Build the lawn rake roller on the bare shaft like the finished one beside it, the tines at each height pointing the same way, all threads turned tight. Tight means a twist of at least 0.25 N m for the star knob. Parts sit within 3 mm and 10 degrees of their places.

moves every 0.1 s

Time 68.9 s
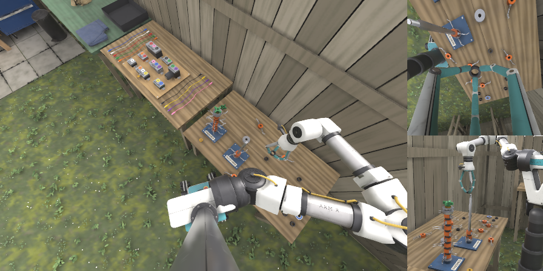C569 R597708307498600496599501483024t500481698i515510698m484510698e629611230

R432474527500504500500
R431476528500504500500
R432479527500504501500
R440486524
R450492519
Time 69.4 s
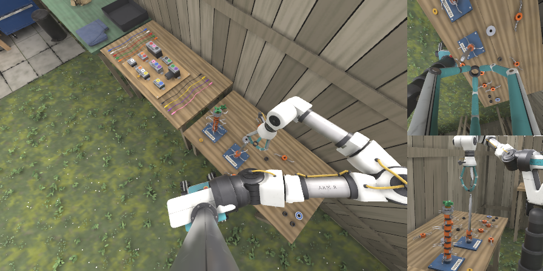C569 R574700316498600495598501478024t500481698i516509698m484510698e635614259

R467496512
R481498506
hold
hold
hold
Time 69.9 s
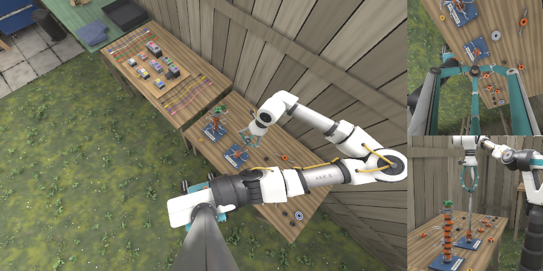C569 R563699320497600495597502477024t500481698i516509698m484510698e636618271

hold
R499507499
R499515497
R499525497m512494496
R499530498
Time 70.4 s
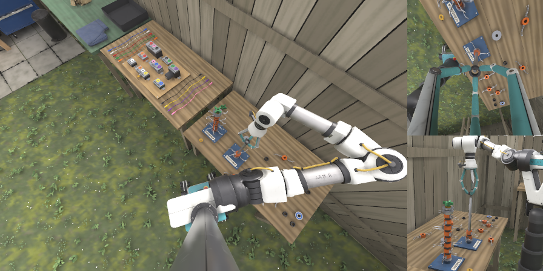C569 R563703320497600496597502477024t500481698i516509698m484510698e636619271

R499535499
R499539499499500500500
R499546500494500504500
R501554502489500507500
R502559504484500511500
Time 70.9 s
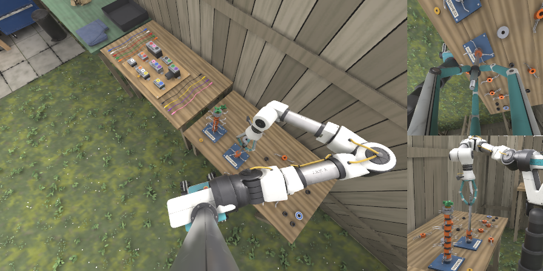C569 R564722320492599488597505477024t500481698i516509698m484510698e638626277

R502562504483500511500
R502565503487501509500
R501568501492501506500
R500569500i491493498m514494496
R499566499499500501500
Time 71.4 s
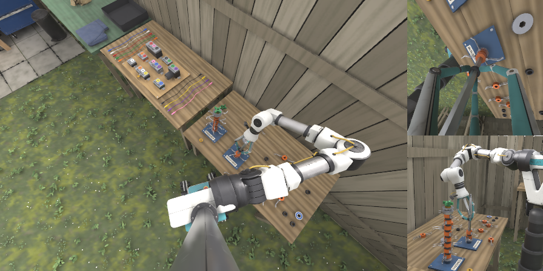C569 R564747320482595473596511475025t500481698i514510697m483509699e638642285

R499557499
R499544499t500507498i494495498m511496496
R499528499t500502499i498498499m504498499
Rt500499500i500501500m499500500
Rt500499500i500501500m498501500
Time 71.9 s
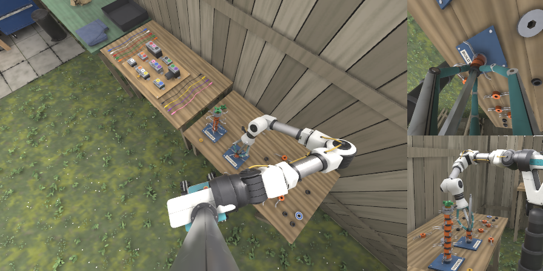C569 R564762320482595473596511475027t500479699i515510698m481510699e637652289

Rt500498500i501501500m498501500
Rt500498500i502501500m498501500
Rt500495500i506503500m496503500
Rt500495500i509504501m496503500
R499499499t500496501i510504502
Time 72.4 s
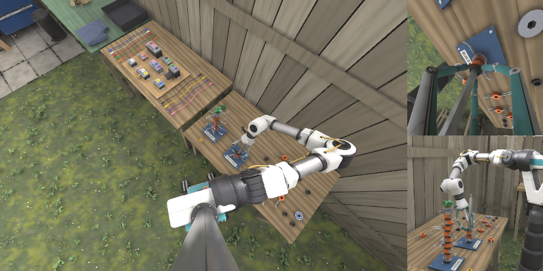C569 R564762320482595474596511475040t500474699i522514698m477513699e637652289

Rt500498501i506502502
Ri501500501
Rt500499500m499501500
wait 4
R500499498
R500499497
hold
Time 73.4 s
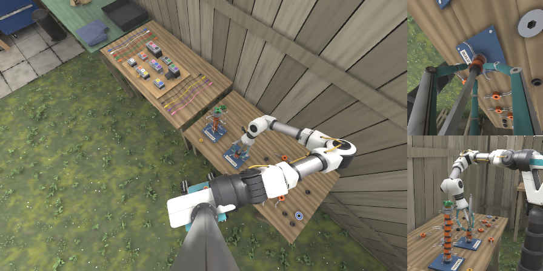C569 R564762320482595474596511475044t500472699i525514700m475514699e637652289

hold
hold
R505493505
R512487511t500497500i502501500m498502500
R528485519t500496500i503502500m497502500
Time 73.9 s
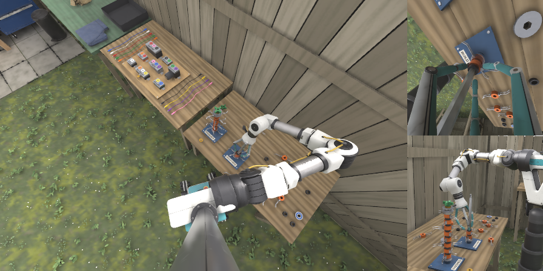C569 R566760322482595474596511475047t500470700i526515700m474515699e638651288

R543487523
R556491522500498499500i502501500
R563495518501497499500
R567499513502495499500
R568502507502495499500
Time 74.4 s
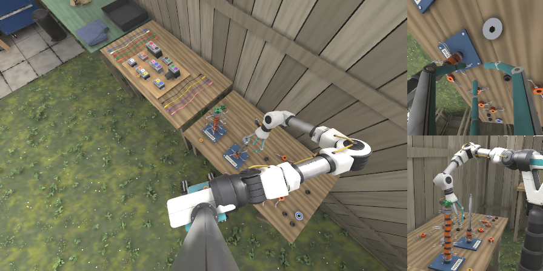C569 R586758329484595474597511478052t500468700i528516700m472516699e638640285

R569504501502494499500
R569505497502494498500
R569507493502493498500
R568508489503493498500
R567510486503493498500
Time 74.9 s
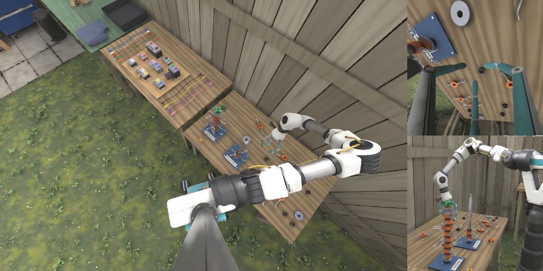C569 R616761328487596475599510487052t500468700i528516700m472516699e637631281

R566510483503493498500
R565512480502493499500
R564514478502493499500
R562517476502494499500
R559519475502495499500
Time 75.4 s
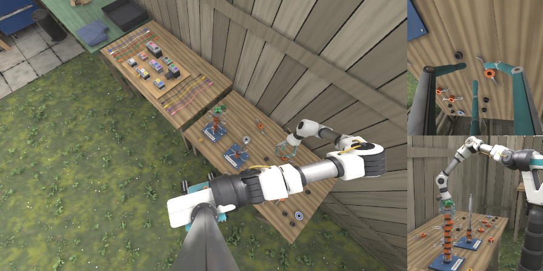C569 R642767321490597477600509496052t500468700i528516700m472516699e637629278

R548521478
R535521483501498499500
R520516489
R510508494
R503502497500499499500
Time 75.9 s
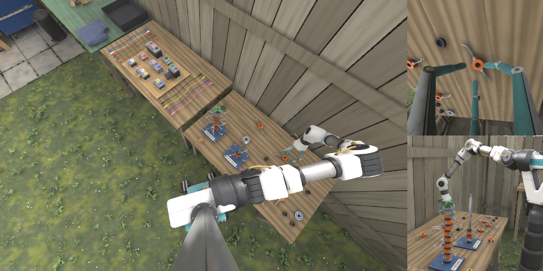C569 R653774315491597477600509499052t500468700i528516700m472516699e638633278

hold
R499499499
hold
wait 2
R499510499
R499520499
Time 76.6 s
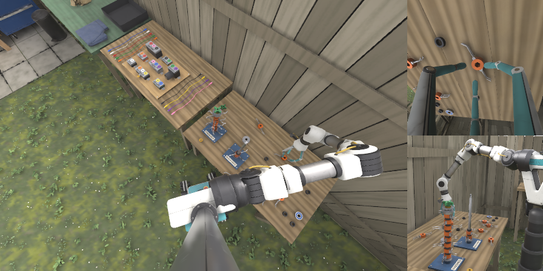C569 R654774315492597477600508499052t500468700i528516700m472516699e638633278

R499529499
R499530500t500503500i497498500m502499500
R499523500t500508500i493496500m507496500
Rt500502500i498499500m502499500
Rt500506498i492496498m508495498
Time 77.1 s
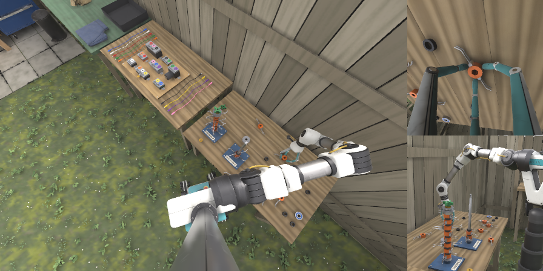C569 R654785315492597477600508499041t500473700i523513700m477514699e639642281

Rt500504500i497498500m502499500
Ri497498501m503498501
R499499499t500499500i499499500m501500500
Rt500503498i494496498m507496498
Rt500508497i489493496m512493496
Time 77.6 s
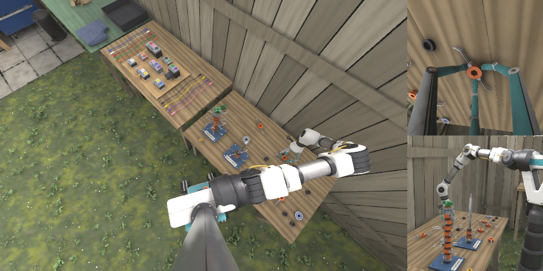C569 R654785316492597477600508499035t500475699i520512699m479512699e639642281

R498498499t500510497i488493496m513493496
R497488499t500509498
R494475499
R488458500500503500500m511493496
R480446500500507500500i488494496
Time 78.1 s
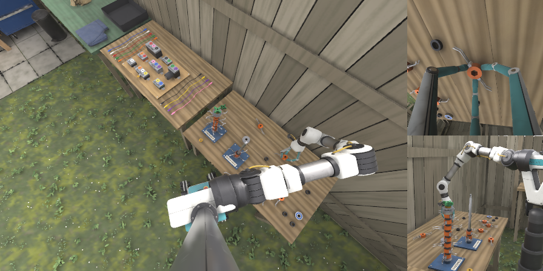C569 R651777316492597477600508498034t500476698i520511699m480512699e638637279

R472439500500513500500e495458481
R466438500500517500500
R462439500500520500500
R458441500500522500500
R456443500500523501500
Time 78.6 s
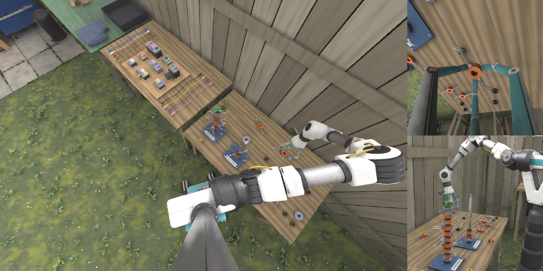C569 R637754316487597480596507474034t500476698i520512699m480511699e635617271

R455446500500524501500
R455448499500524501500
R454450500500524501500
R453452500500524501500
R453454500500524501500
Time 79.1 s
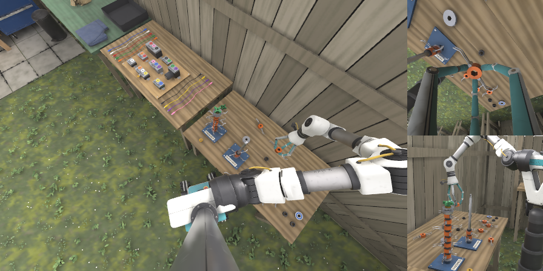C569 R620734317481597486583508445034t500476698i520512699m480511699e628600264

R452455500500525501500
R452456500500525501500
R450457500500525500500
R449457500499524500500e481477478
R446457500499524501500e488487471
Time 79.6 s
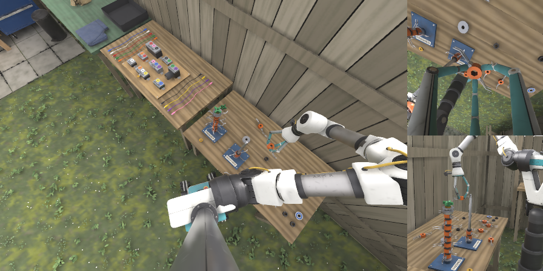C569 R600717318478597493560508420034t500476698i520512699m480511699e617586257

R444458500500524501500e496498465
R443459499500524501500e501505465
R441460499500523500500e505509469
R439463500500521501500e509513477
R439467501500519501500e512516487
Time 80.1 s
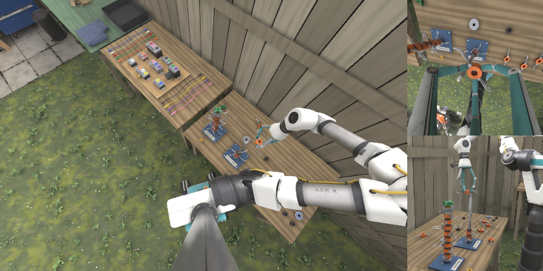C569 R578702319477597500533508406034t500476698i520512699m480511699e616586245

R445477501500514501500e515517499
R454487500e516517509
R470494500e513514510
R483498500500502501500e509510507
Re505507502
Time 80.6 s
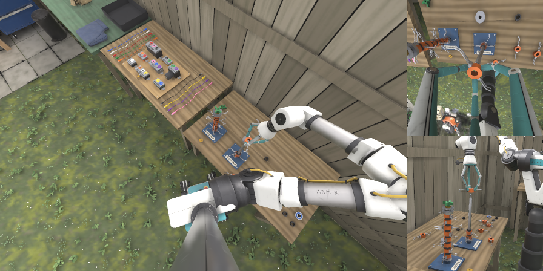C569 R564698320476597503523508403034t500476698i520512699m480511699e620590246

R497499499
hold
hold
R500506499500501500500e508511503
R500514499e515518507
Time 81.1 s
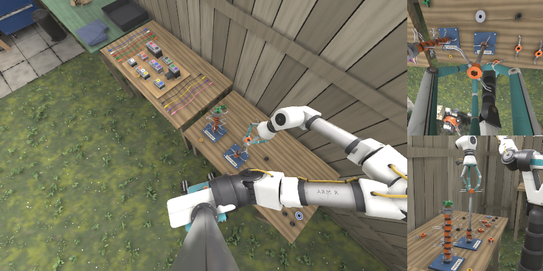C569 R564698320476597503522508403034t500476698i520512699m480511699e621591246

R500523499e516519512
R500529500e513516516
R499532500e509512519
R499535499e508511521
R499542499500501501500e511515525
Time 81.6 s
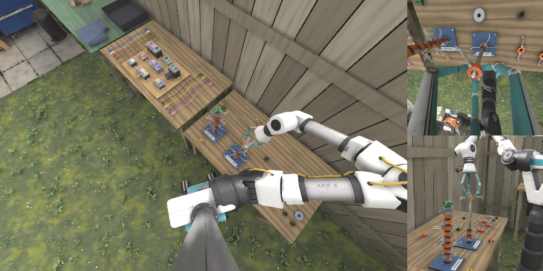C569 R564711320476597503522508403034t500476698i519512698m480512699e626597253

R500551499501501502500e514521528
R500559499501500504500e517529530
R501564499501500506500
R500566499501500505500t500507498i490493497m512492496
R500566499
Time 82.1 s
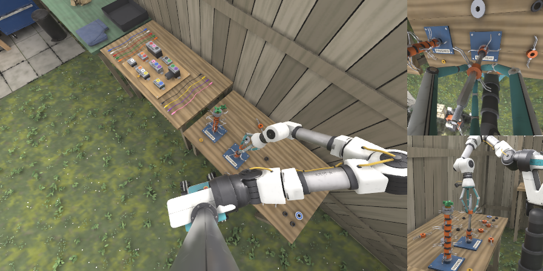C569 R564734320470595504521510403034t500476698i519512698m479511699e632607265

R500566499
R499563499e511542538
R499553499e508538531
R499541499t500506499i492495498m510495497
R499526499t500502499i497498499m503498499
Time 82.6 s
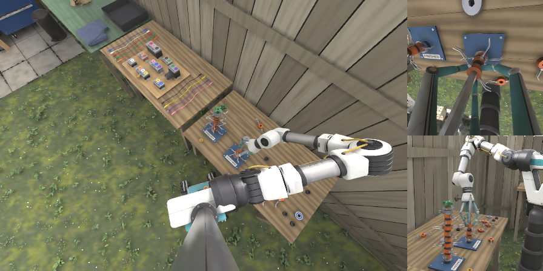C569 R564756319469595504521511403034t500476698i519512698m479511699e636623278

Rt500499500i501500500m499500500
R499505500500500501500t500499500i501501500m499501500
Rt500498500i502501500m499501500
Rt500498500i502501500m499501500
Rt500495500i505503500m496503500
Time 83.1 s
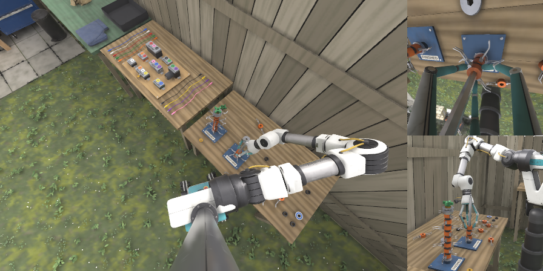C569 R564758320468595504521511403040t500472698i522513698m476513699e637626280

Rt500495501i506503501m495504500
hold
Ri503501501
hold
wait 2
R504490497
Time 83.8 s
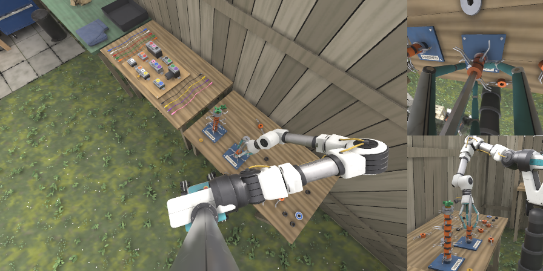C569 R564758320468595504521511403052t500468699i527516699m472516699e636626280

R511482494t500502500i498499500m501499500
R529477491t500504500i497498500m503498500
R546478488500500499500
R559487489500498497500i497498500
R565498490500494495500t500506499i492495498m508496499
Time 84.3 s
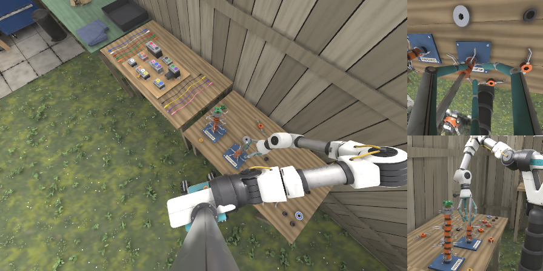C569 R577752317470595503521510403044t500472699i524514699m474515699e634614270

R566510492500490492500t500501500i499500500m501500500
R565518494500486489500t500499501i502502501m500500501
R563524496500484486500i505503501
R561530496500483485500t500498500
R558535496501484486500e506519515
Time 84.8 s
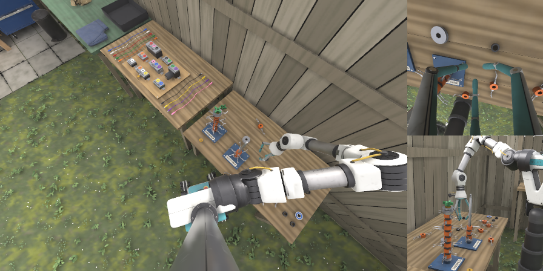C569 R606760314485599499541505409044t500472700i525514699m476514700e635614267

R553540497501485487500e508525515
R542539497501489490500
R529535498
R516524498
hold
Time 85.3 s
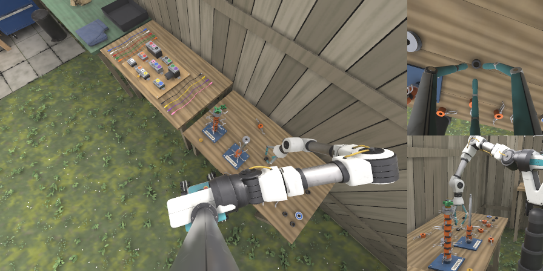C569 R620774313495600498552501415044t500471699i525514699m476514700e637623272

hold
hold
R499499500
hold
R499500500
R499505500
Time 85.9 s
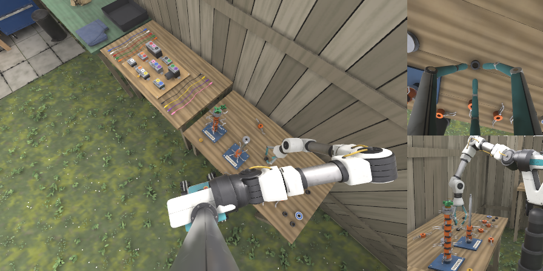C569 R621775313495600499552501415044t500471699i525514699m476514700e637624272

R499512500501500500500
R499519500
R498524500
R499524500
R498521500
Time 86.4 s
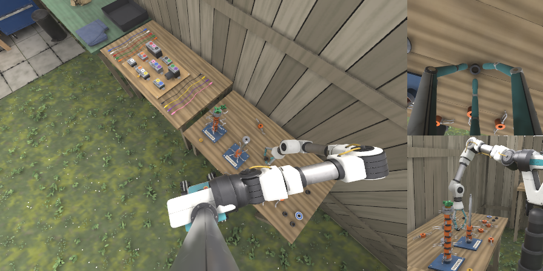C569 R621783314495600499552502415044t500471699i525514699m476514700e638630275

R498513500
R498507499
hold
Rt500502500i498499500m503498500
Rt500508500i493496500m508495499
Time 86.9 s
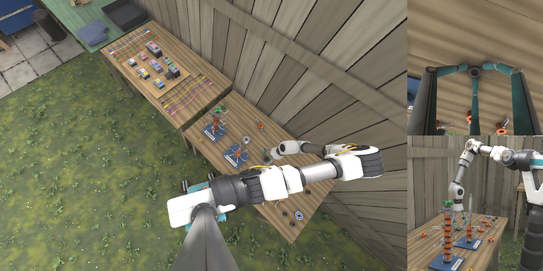C569 R621786314495600499552502415043t500472699i525514699m476514700e639633277

R498500500t500511500i491495500m505497499
Rt500505500m505497500
Rt500504500m503498500
R498500499t500502499m503498499
Rt500507498i493495498m508496497
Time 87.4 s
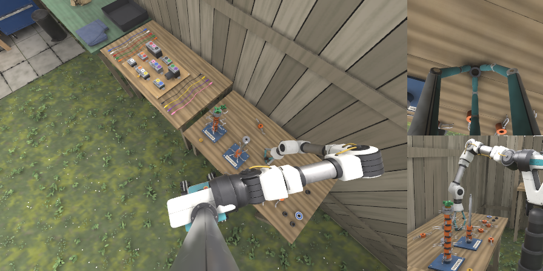C569 R621786314495600499552502415027t500481699i517510699m483510699e639633277

Rt500510496i487492495m513493495
Rt500510497
hold
Ri488493496
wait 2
R497488499
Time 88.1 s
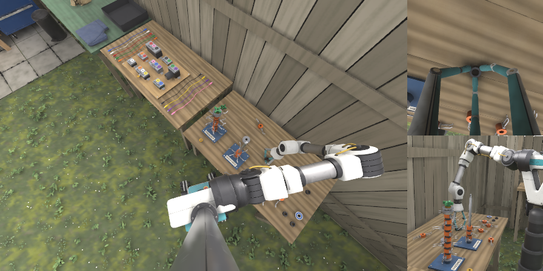C569 R621786314495600499552502415025t500482698i516510698m484510699e639633277

R496475499
R493456500
R490443500
R485435501
R481432501
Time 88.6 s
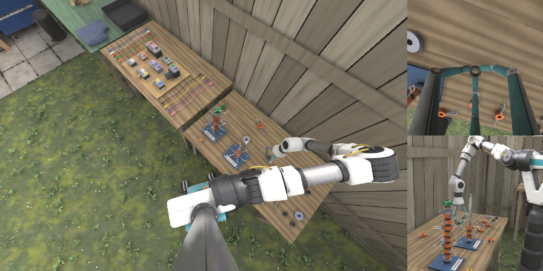C569 R618770314495600500552502415025t500482698i516510699m483510699e636620272

R477431501
R475431501e485460469
R472432501e483462469
R471434501e483466469
R468435501
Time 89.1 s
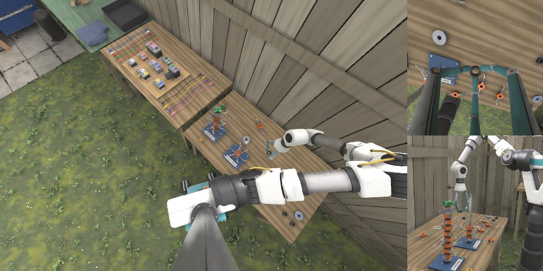C569 R609744315496600500552502415025t500482698i516510699m483510699e629602261

R466436502
R464438502
R461439503e486484474
R458441503e497500472
R455443503e509517473
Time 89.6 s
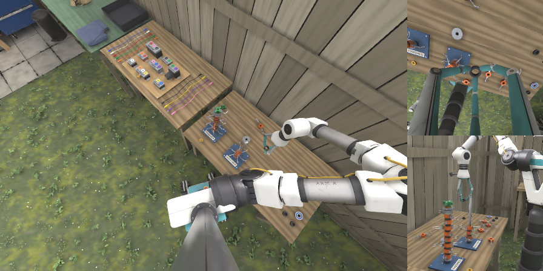C569 R595719317496600500552502415025t500482698i516510699m483510699e622592250

R453446503e514522484
R450450504
R445457505t500508498i487493496m513494496
R441466505
R444479504
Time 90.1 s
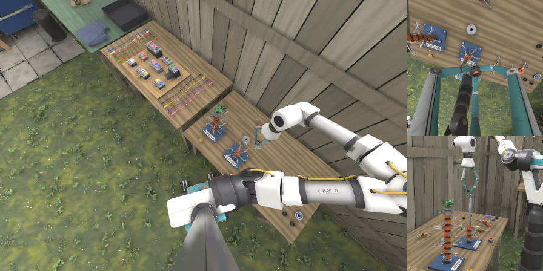C569 R575701319496600500552502415025t500482699i516510699m484510699e624595250

R453490503
R469497502
hold
hold
hold
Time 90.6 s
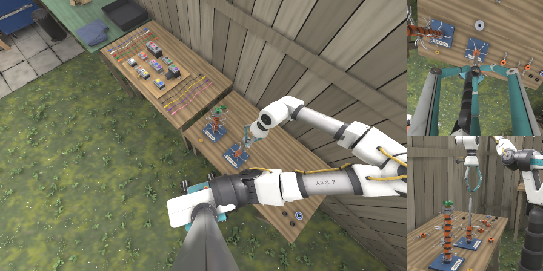C569 R564699319495600499552502415025t500482699i516510699m484510699e623592260

hold
hold
hold
R498508500
R498518501
R498528500
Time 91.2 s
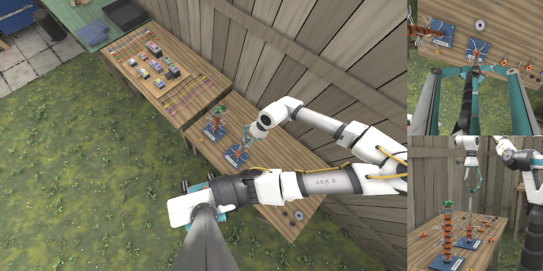C569 R563701320495600499552502415025t500482699i516510699m484510699e623593262

R499533500e504508520
R499538499500500501500e505511522
R499542499500500502500e508516523
R501549500498500509500e517530516
R503556500497500515500e525542508
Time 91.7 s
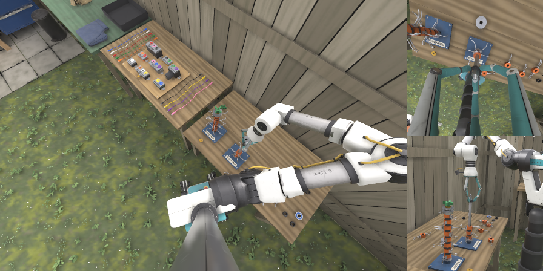C569 R563716320492600498552503415025t500483699i516510699m484510699e626598270

R505561500496500520500e529551502
R505565500497500520500
R503567500498500515500
R500568499
R499560499
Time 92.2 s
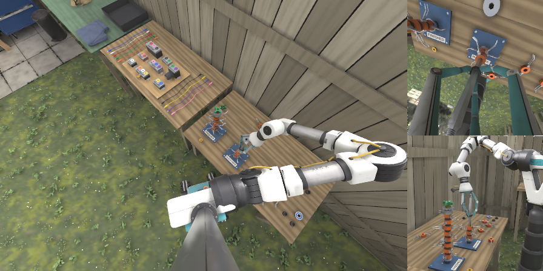C569 R563741320469595494550511414025t500483698i515511698m482509699e635618275

R498547499t500505498i492493497m512496496
R498530499t500502499i497498499m504499499
R498516499t500499500i501500500m500501500
Rt500499500i501501500m499501500
Rt500498500i501501500m498501500
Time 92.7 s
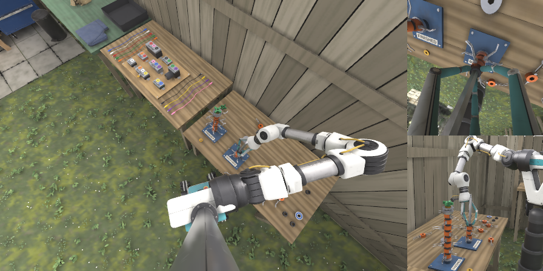C569 R563754320469595494550511414027t500482698i516512698m481510699e637627280

Rt500498500i502501501m498501500
Rt500494500i507503501m496503500
Rt500493501i510504502m496503500
Rt500494501i513504503
Ri514504503
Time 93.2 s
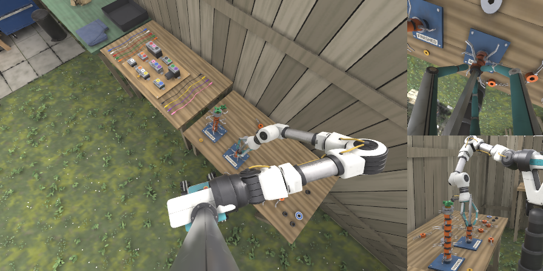C569 R563754320469595494550511414038t500474699i518512697m476513700e637627280

Rt500498500i515505504
Ri515505504
Ri516506504
Ri517506504
Ri518507504
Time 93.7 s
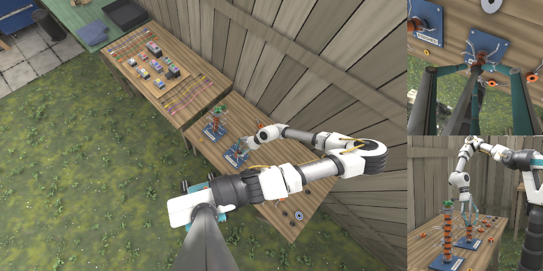C569 R564754320469595494550511414045t500472699i527515700m476514700e637627280

Ri518507504
Ri496499499
Ri489496498
Ri489496498
R498498499
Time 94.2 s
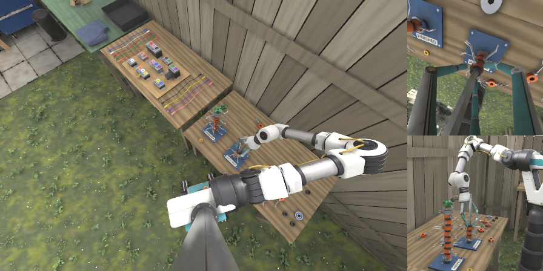C569 R563754320469595494550511414045t500472699i526515699m476514700e637627280

R497498499
Ri499499500
hold
hold
R507491499
R518485500t500497500i502502500m497502500
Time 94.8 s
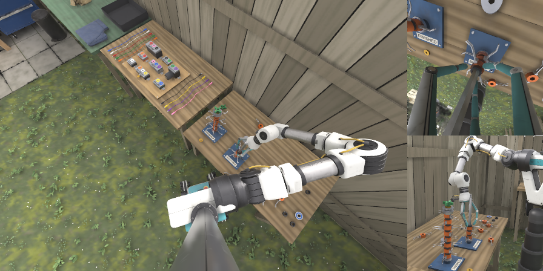C569 R563754320469595494550511414044t500472699i525514699m476514700e637627280

R537484501t500496500i503502500
R553488502500501500500m497502500
R565495506500505500500
R570501509500511499500
R570506515500516498500
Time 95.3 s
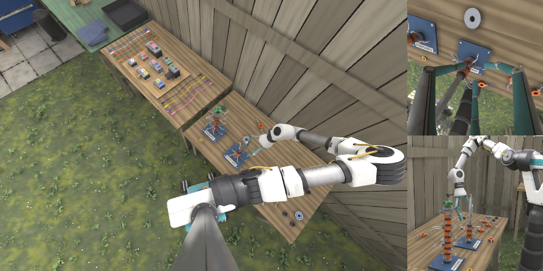C569 R583750322469595495547511412052t500468699i528516699m472516700e636617270

R568509521500519498500
R563512529500520497500
R558514536500522497500
R551516544500523497500
R544518551500523497500
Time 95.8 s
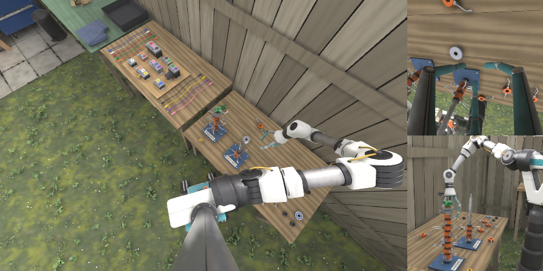C569 R608755335471596503521509403052t500468699i528516699m472516700e637621270

R534519558500523497500
R526520562500523497500
R517520566500523497500
R510520567500522497500
R502522567500521497500
